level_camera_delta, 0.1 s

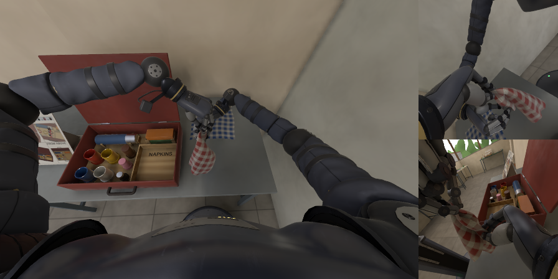R -33 502 312, -12 54 -83, -99 0 14, 3, tips 15 36 125, 24 55 126, 6 52 126, -10 40 66, -21 39 59. L -18 394 291, 16 98 -6, -94 17 30, 0, tips 15 -36 125, 25 -48 125, 6 -49 125, -10 -43 56, -22 -42 51. Base. Head -3 58. Camera 727, 0 85 53, 100 0 0

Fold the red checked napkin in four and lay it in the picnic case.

R500500500500500500497t500506499i500494499m500496499r500500500l500500499 L500500500t505461481i494515492m499516490r500500500l500500500 B500500500 E500499
